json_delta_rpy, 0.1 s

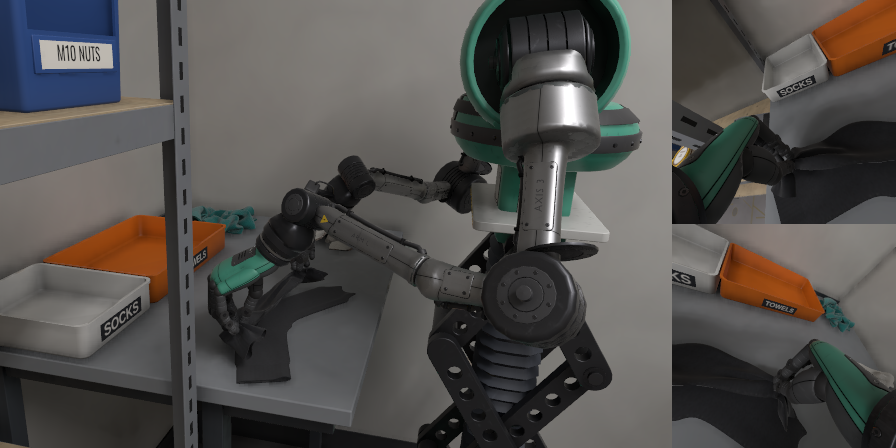R 385 -40 71, 6 11 -99, 89 -46 0, 0, tips 17 41 125, 22 48 125, 8 50 126, -12 47 122, -28 49 109. L 408 219 72, 4 -12 -99, -95 -30 0, 0, tips 15 -36 125, 21 -50 126, 2 -49 124, -12 -47 122, -27 -49 109. Base. Camera 106 942 470, 20 -94 -29, -97 -22 5

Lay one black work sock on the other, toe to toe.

{"right": {"position": {"x": -11.0, "y": -0.1, "z": -7.7}}, "left": {"position": {"x": -11.7, "y": -0.1, "z": -7.9}}}
